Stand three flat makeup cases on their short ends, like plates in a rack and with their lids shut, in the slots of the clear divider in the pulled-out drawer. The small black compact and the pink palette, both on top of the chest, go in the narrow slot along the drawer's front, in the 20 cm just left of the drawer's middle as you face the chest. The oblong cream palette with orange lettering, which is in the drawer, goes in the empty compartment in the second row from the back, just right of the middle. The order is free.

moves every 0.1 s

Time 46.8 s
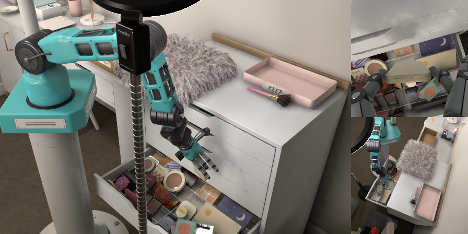C535 R522729506541587528556500417063t500458622i519579615m500536623r481577616

R499551507501489499500
R499550507501490498500
R499550507501490498500
R499538506500492499500
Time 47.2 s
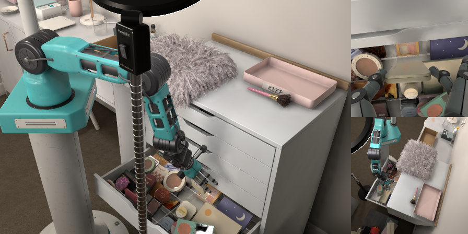C535 R522752509537586536569500428063t500458622i519579615m500536623r481577616

R499517503
hold
hold
hold
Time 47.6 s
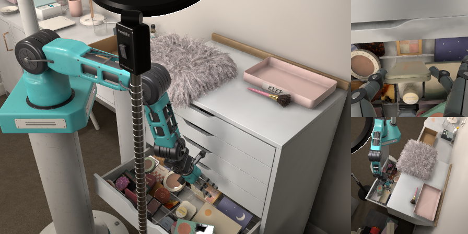C535 R522757510536586536571500430063t500458622i519579615m500536623r481577616

R501506500
R501513501
R500519502
R501522502
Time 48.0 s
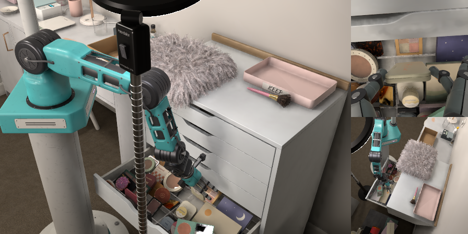C535 R522762510536586536571500430063t500458622i519579615m500536623r481577616

R501523502
R500522501
R500520500
R500518500
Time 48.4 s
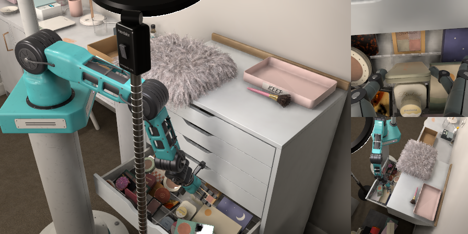C535 R522772511536586536571500430063t500458622i519579615m500536623r481577616

R500513500
R500509501
R503505503
R506502506
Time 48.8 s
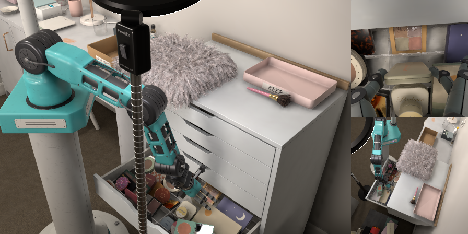C535 R523776511536586536571500430062t500458622i519579615m500536623r481577616

R507500508
R507500508
R505501505
hold
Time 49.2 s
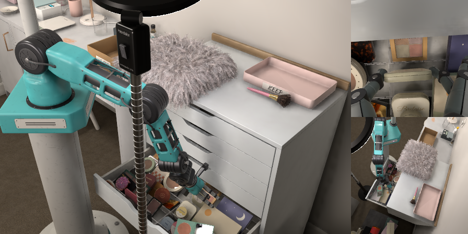C535 R526776514536586536571500430062t500458622i519579615m500536623r481577616

hold
Rt500502500m500496500r500503498
Rt500501500m500499500r500501499
Rt500499500i500501500m500501500r500501500
hold
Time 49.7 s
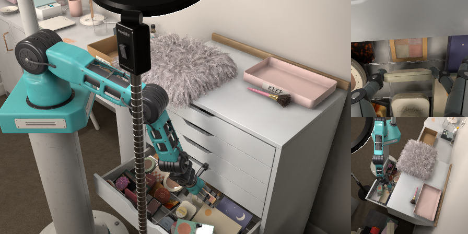C535 R526776514536586536571500430064t500458622i519579615m500536623r481578615

Rt500499500m500501500r500499501
Rt500499500i500500501m500501500r500499501
Rt500496500i500499501m500503500
Rt500494500i500502499m500508500r500503497
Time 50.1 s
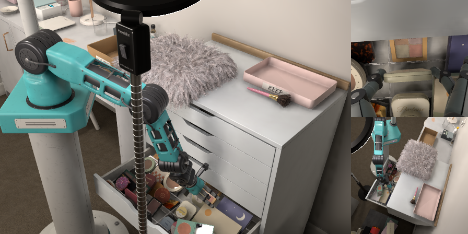C535 R526776514536586536571500430067t500456622i519579614m500538623r481577616

Ri500504496r500506496
Rt500497500i500504497r500507494
Rt500500501
Rt500501500i500503497r500506495
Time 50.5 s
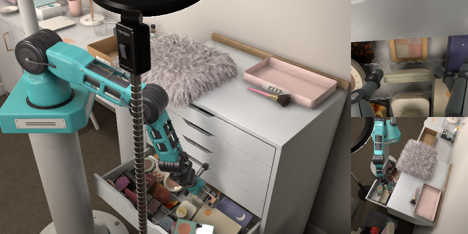C535 R526776514536586536571500430078t500452622i519581613m500545623r481580614

R499499500i500503497
R498495498i500503497r500505496
R496491496i500506494
R494486494r500503497
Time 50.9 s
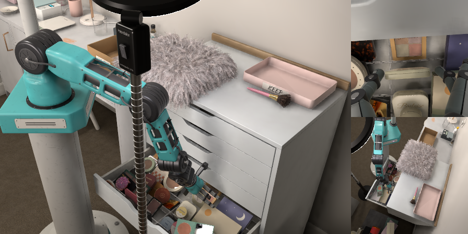C535 R525774513536586536571500430077t500453622i519581613m500545623r481584610

R492481492
R490476489
R489473488501500500500i500503497
R487469487i500503497r500502498
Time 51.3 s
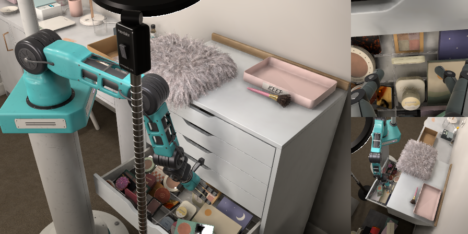C535 R520764509536586537571500430077t500453622i519583611m500545623r481583611

R486467485r500502498
R486466485
R486467486r500502498
R491480491r500502498
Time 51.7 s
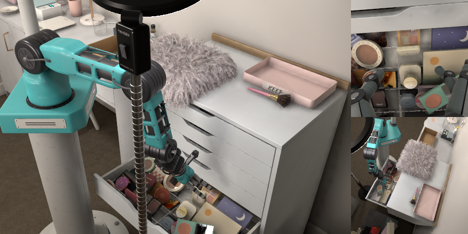C535 R514749502537586537571500429077t500453622i519583612m500545623r481582612

Rr500504496
R500500500
hold
hold
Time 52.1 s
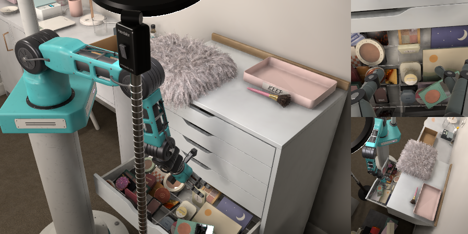C535 R513747502536586537571500430077t500453622i519583612m500545623r481582612

hold
hold
hold
hold
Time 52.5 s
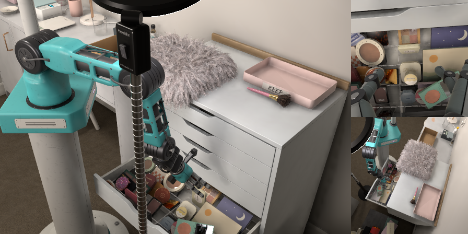C535 R513747502536586537571500430077t500453622i519583612m500545623r481582612

done
